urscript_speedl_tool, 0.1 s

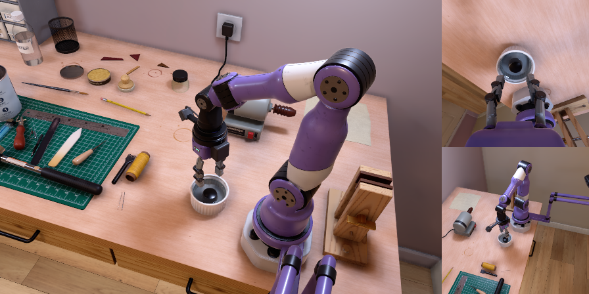R 15 598 489, 4 100 -5, 78 0 63, 41. Camera 691, 5 72 69, 100 -7 0

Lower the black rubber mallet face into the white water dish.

speedl(in_tool([0.002, 0.001, -0.110, 0.00, 0.00, 0.00]), a=5)
rq_move(127)
